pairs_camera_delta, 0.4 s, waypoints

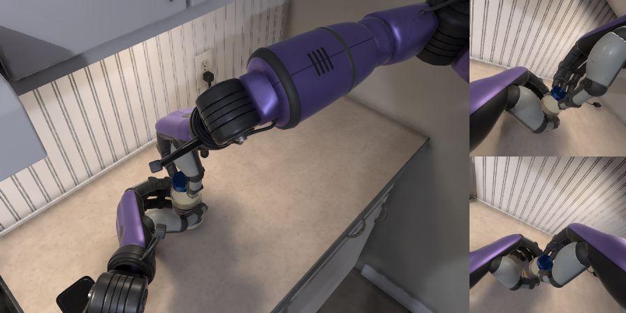R -120 53 901, -3 70 72, -52 -62 58, 50, tips 25 44 217, 38 121 219, 7 119 219, -21 114 213, -48 117 192. L -126 104 955, 60 -17 78, 74 49 -47, 68, tips 26 -32 218, 37 -124 219, 7 -126 219, -21 -121 212, -48 -124 191. Camera 851, 1 -69 -72

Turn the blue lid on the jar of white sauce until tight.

R: position x=-1 y=-1 z=+0 rotation rx=+0.5 ry=+13.8 rz=+12.7 grip=-15 thumb thumb_x=+3 thumb_y=+29 thumb_z=-8 index index_x=-1 index_y=-18 index_z=-5 middle middle_x=+1 middle_y=-10 middle_z=-3 ring ring_x=+0 ring_y=+0 ring_z=+0 little little_x=+0 little_y=+0 little_z=+0 | L: position x=+0 y=+0 z=+0 rotation rx=+0.1 ry=-0.1 rz=+0.0 grip=-14 thumb thumb_x=+0 thumb_y=-31 thumb_z=-6 index index_x=-1 index_y=+18 index_z=-3 middle middle_x=+1 middle_y=+11 middle_z=-3 ring ring_x=+0 ring_y=+4 ring_z=-1 little little_x=+0 little_y=+0 little_z=+0
